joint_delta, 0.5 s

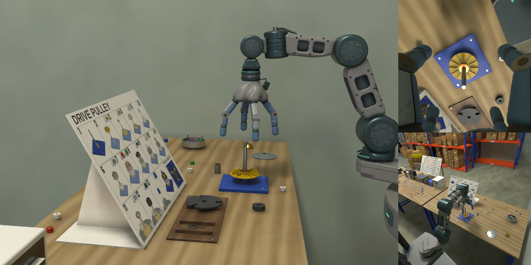R joints 29 -38 15 80 -4 85 -100, 590 -13 176, -1 0 -100, -38 92 1, 146, tips 0 -82 158, 83 0 158, 0 83 158, -83 0 158. Torso joints 534. Base. Camera 362 1422 473, 26 -94 -21, -96 -27 1

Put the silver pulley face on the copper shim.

R648482438655526408344470t500514499i484500499m500483499r517500499 B500500500
